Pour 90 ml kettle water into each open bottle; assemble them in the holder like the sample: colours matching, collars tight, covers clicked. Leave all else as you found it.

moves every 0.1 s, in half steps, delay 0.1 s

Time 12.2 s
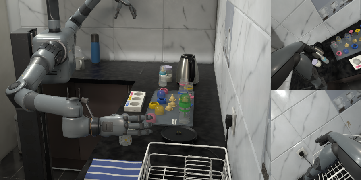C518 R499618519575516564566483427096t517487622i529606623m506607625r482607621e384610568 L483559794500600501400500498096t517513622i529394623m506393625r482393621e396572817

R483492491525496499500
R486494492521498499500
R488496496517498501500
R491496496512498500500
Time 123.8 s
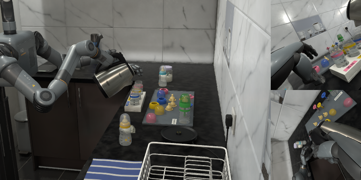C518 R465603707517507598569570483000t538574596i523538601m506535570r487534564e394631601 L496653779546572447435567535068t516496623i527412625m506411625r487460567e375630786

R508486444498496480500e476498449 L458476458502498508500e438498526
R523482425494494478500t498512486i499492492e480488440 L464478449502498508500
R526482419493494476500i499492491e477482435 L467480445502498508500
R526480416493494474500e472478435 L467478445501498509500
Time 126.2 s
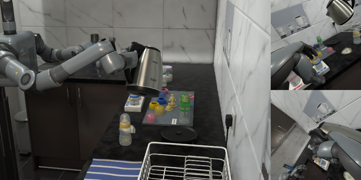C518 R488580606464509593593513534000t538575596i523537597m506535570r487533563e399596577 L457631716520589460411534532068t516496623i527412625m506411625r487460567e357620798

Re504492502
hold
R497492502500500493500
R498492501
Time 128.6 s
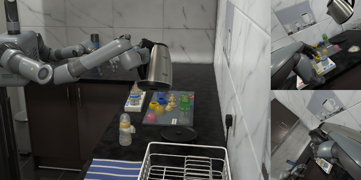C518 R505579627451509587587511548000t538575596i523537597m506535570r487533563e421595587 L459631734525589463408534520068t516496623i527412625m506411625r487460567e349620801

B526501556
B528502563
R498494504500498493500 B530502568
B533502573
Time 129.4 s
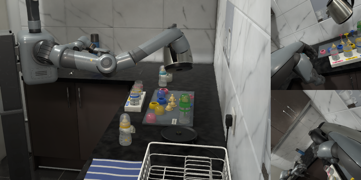C518 R537579703421510561562511578000t538575596i523537597m506535570r487533563e478595638 L454631783538589475408534483068t516496623i527412625m506411625r487460567e324620802

B538503583
L496498500 B538503584
B537503582
B536503580
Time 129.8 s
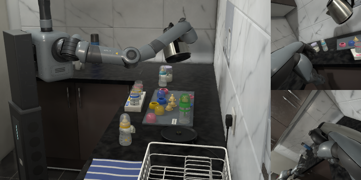C518 R541579755409510539540511591000t538575596i523537597m506535570r487533563e500595678 L440631812543589486415534460068t516496623i527412625m506411625r487460567e310620798

B536503578
B534503574
B533503572
B531503568
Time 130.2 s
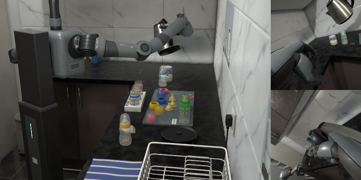C518 R533579804402510516518511598000t538575596i523537597m506535570r487533563e511595719 L421631836545589496427534441068t516496623i527412625m506411625r487460567e298620791

B528503561
R497492495 B525502554
B523502547
R498490489 B520502543
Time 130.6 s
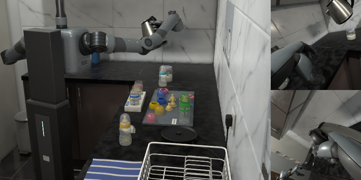C518 R518579840400510498499512599000t538575596i523537597m506535570r487533563e513594751 L403631851545589504439534429068t516496623i527412625m506411625r487460567e291620785

L501498495 B517502537
R499494494505502497500 B514501530
B510501522
B506501515
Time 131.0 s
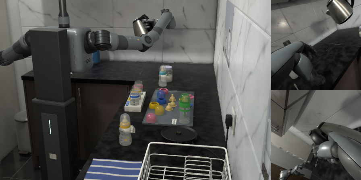C518 R508579859401510488489511599000t538575596i523537597m506535570r487533563e512595767 L392631858544589509447534423068t516496623i527412625m506411625r487460567e287620781

R501492490 L500494493 B503501509
hold
L500498496
hold
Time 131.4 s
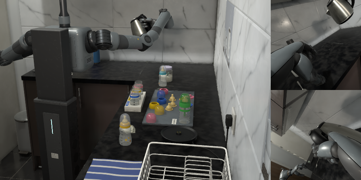C518 R506579862401510487488511599000t538575596i523537597m506535570r487533563e512595769 L390631859544589510448534422068t516496623i527412625m506411625r487460567e287620781

hold
hold
hold
hold
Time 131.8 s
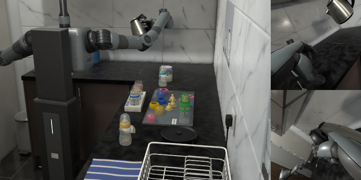C518 R506579862401510486488512599000t538575596i523537597m506535570r487533563e512595770 L390631859544589510448534422068t516496623i527412625m506411625r487460567e287620780

R498494497508500498500
R498494497
R498494497505500497500 B500500500
R508496490506504499500
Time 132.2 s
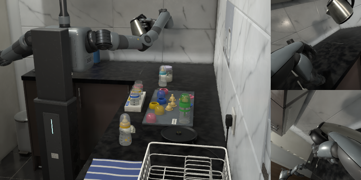C518 R506579862401510486487511599000t538575596i523537597m506535570r487533563e511595770 L390631859544589510448534422068t516496623i527412625m506411625r487460567e287620780

R524500478507508500500
R545506463510514501500
R566510451511520503500
R578512443512524504500
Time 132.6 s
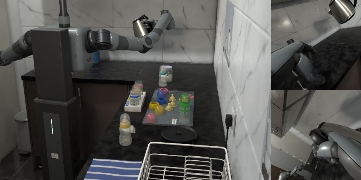C518 R512581858400508494495509599000t538575596i523537597m506535569r487533563e515600761 L389631859544589510448534421068t516496623i527412625m506411625r487460567e287620780

R580510442513524506500
R576510444513522506500
R575512446512522504500
R575512446512524504500e512514443
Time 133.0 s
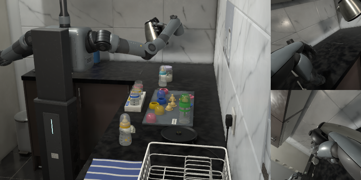C518 R531584847401502513513504599000t538575596i523537597m506535569r487533563e519606748 L390631858544589510448534422068t516496623i527412625m506411625r487460567e287620780

R575512446512524504500
R576512444512522504500
R576512444512522504500
R573512447512524504500
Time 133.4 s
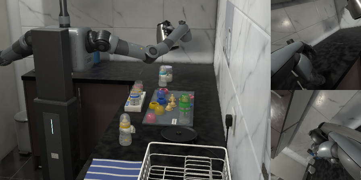C518 R548588836405495530530500595000t538575596i523537597m506535569r487533563e521609738 L390631858544589510448534422068t516496623i527412625m506411625r487460567e287620780

R571512448512524504500
R565516449512524504500
R555518455512524504500
R541524463512524504500
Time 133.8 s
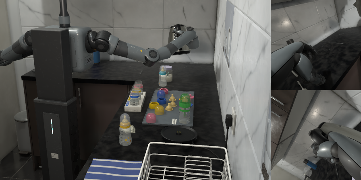C518 R564592826413488547548498588000t538575596i523537597m506535569r487533563e520612731 L390631858544589510448534422068t516496623i527412625m506411625r487460567e287620780

R531526470512524504500e487528459
R518530475512524504500e482534455
R510530478511524503500e476542461
R504528484511520503500e475538471
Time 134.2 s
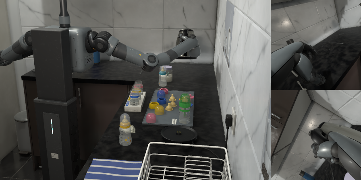C518 R572599820424479562564497577000t538575596i523537597m506535570r487533563e517619721 L390631858544589510448534422068t516496623i527412625m506411625r487460567e287620780

R500520488510516501500e480530479
R499508494506510499500e487520489
R496500498e493510500
R495494499503500493500e498502504
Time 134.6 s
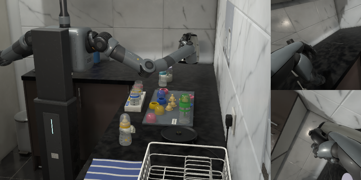C518 R573604818432475569572498570000t538575596i523537597m506536570r487533563e514624717 L390631858544589510448534422068t516496623i527412625m506411625r487460567e287620780

Re499500505
R495492499503498493500
hold
R496492498503500493500
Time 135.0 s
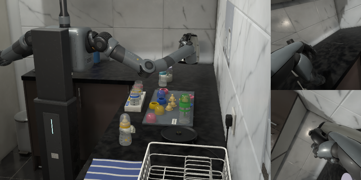C518 R573604818431476569571497570000t538575596i523537597m506536570r487533563e515623718 L390631858544589510448534422068t516496623i527412625m506411625r487460567e287620780

R498500504499500494500
R499508514497500495500
R499526517497498495500
R499544514497498495500
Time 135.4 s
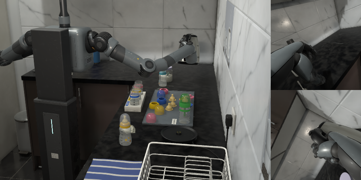C518 R574607820431478569571500570000t538575596i523537597m506536570r487533563e515623720 L390631858544589510448534422068t516496623i527412625m506411625r487460567e287620780

R498558508
R497560502
R497558499
R497556499
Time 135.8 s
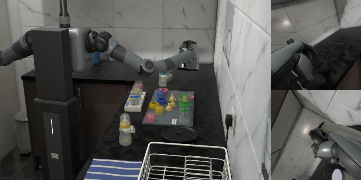C518 R574622822431479569570502571000t538575596i523537597m506536570r487533563e514625725 L390631858544589510448534422068t516496623i527412625m506411625r487460567e287620780

R495546499
R495532499
R495518496
R492510491
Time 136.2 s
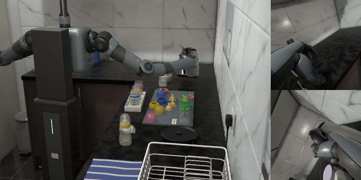C518 R574631822431479569570502571000t538575596i523537597m506536570r487533563e513627729 L390631858544589510448534422068t516496623i527412625m506411625r487460567e287620780

R492510486
R492508486
R493508488505500492500
R491510489
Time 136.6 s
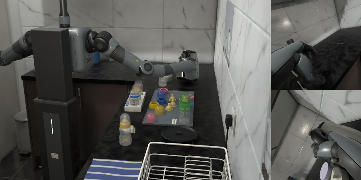C518 R573635820431479569570501571000t538575596i523537597m506536570r487533563e512628728 L390631858544589510448534422068t516496623i527412625m506411625r487460567e287620780

R491510489
R491514489504500495500
R493518488t498511487i500493493
R494520490i500493492
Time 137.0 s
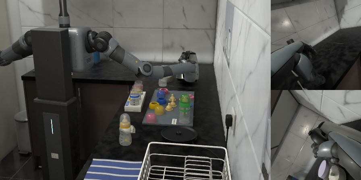C518 R572637817430479569571498571000t538575596i523537597m506536570r487533563e511629728 L389631858544589510448534422068t516496623i527412625m506411625r487460567e287620780

R497522490t497511487i500493491
R497524490t496511488
R496526493500500500500t495510488i500493491
R496528493t494510489
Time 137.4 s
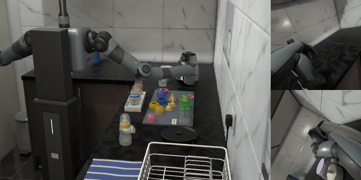C518 R571640814430479569571495570000t539575595i523535594m506536569r487533563e510630727 L389631858544589510448535422068t516496623i527412625m506411625r487460567e287620780

R498528492
R498526492497498502500
R498522497497498502500
R500516500t498510488
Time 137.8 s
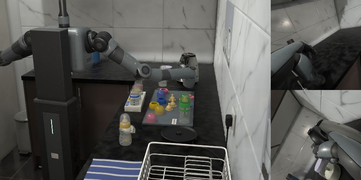C518 R569643812430478568571493570000t538574595i523534593m506536569r487534564e509631728 L389631858544589510448535422068t516496623i527412625m506411625r487460567e287620780

hold
hold
R502512503t498505496i500498502m500499504r500499500
Rt507479519i500500505m500502511r500501510
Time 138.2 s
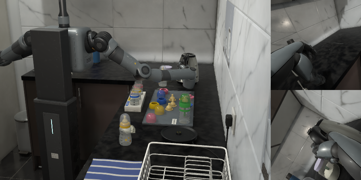C518 R569644812430479568571492570000t539575595i523534592m506536569r487534564e509631728 L389631858544589510448535422068t516496623i527412625m506411625r487460567e287620780

Rt510466523m500503511
Rt513466518i500501505m500503511r500502510
Rt510466509i500501505m500504511r500504510
Rt505464504i500501504m500505510r500504511
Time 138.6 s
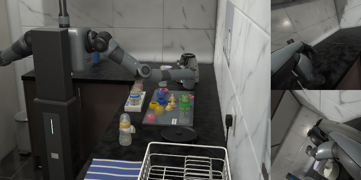C518 R569645813430478568570495571000t551542617i523534600m506536582r488535575e509631728 L389631858544589510448534422068t516496623i527412625m506411625r487460567e287620780

Rt500467502i500500504m500504510r500505511
Rt498470498m500502507r500504509
Ri500498502m500499504r500502507
R507506496i500497501m500495501r500499504
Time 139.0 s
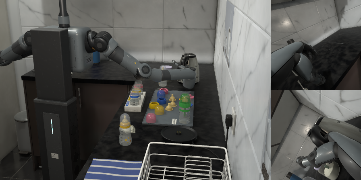C518 R569644813429478567570495572019t552502619i523537606m506538592r488537585e510631728 L389631858544589510448534422068t516496623i527412625m506411625r487460567e287620780

Rt499496500i500496501m500492498r500496502
L502498499
Ri500504503m500500504r500498504
R500504496497502499500i501508506r500500505
